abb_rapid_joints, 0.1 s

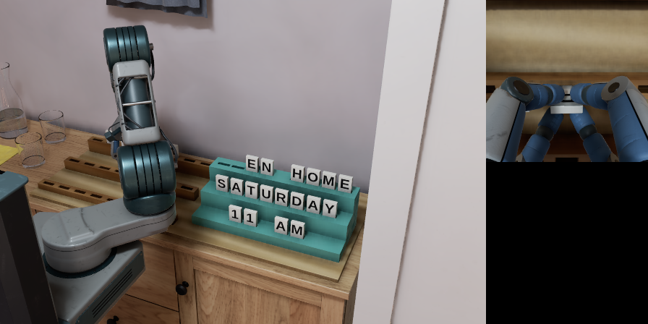R joints 39 -79 29 102 0 49 -5, 493 155 82, 0 0 -100, 70 72 0, 16, tips 0 -17 158, 18 0 158, 0 18 158, -19 0 158. Torso joints 583. Base. Camera -654 -722 917, 78 36 -51, 42 -91 -1
MoveAbsJ [38.6,-79.0,29.4,102.0,-0.3,48.8,-5.1], vmax, fine, tool0;
g_MoveTo 16.4;
Set_thumb [0.0,-17.3,157.6];
Set_index [18.2,0.0,157.7];
Set_middle [0.0,18.1,158.0];
Set_ring [-19.3,0.0,157.6];
Set_torso [583.3];
Set_base [0.0,0.0,0.0];

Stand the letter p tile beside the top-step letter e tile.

MoveAbsJ [38.4,-78.7,27.8,101.7,-0.3,50.6,-5.1], vmax, fine, tool0;
g_MoveTo 0.0;
Set_thumb [0.0,-9.5,154.1];
Set_index [6.5,0.0,151.8];
Set_middle [0.0,4.4,151.2];
Set_ring [-7.5,0.0,151.7];
